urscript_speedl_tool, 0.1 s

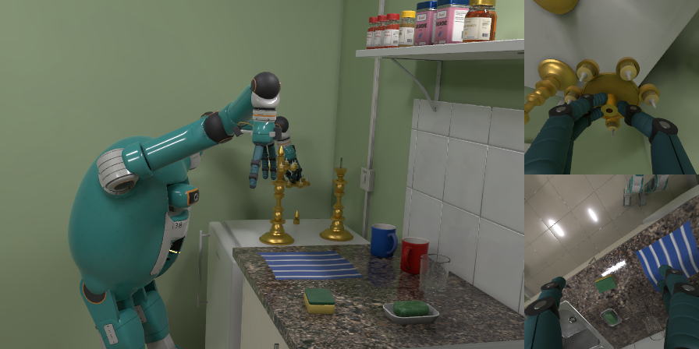R 11 265 1525, 0 100 0, 29 0 96, 126, tips 0 -75 146, 12 74 147, -12 74 147. L 144 422 2452, 28 94 19, -56 0 83, 13, tips 0 15 145, 12 -13 146, -12 -17 147. Base. Camera 633, 1 17 99, 100 -4 0

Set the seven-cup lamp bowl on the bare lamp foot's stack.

speedl(in_tool([0.000, 0.000, 0.000, 0.00, 0.00, 0.00]), a=5) # right
rq_move(0) # right
set_thumb([0.000, 0.000, 0.000]) # right
set_index([0.000, 0.000, 0.000]) # right
set_middle([0.000, 0.000, 0.000]) # right
speedl(in_tool([-0.141, -0.104, -0.148, 0.00, -0.01, -0.09]), a=5) # left
rq_move(255) # left
set_thumb([0.000, 0.000, 0.000]) # left
set_index([0.000, 0.000, 0.000]) # left
set_middle([0.000, 0.000, 0.000]) # left
set_base([0.000, 0.000, 0.00])
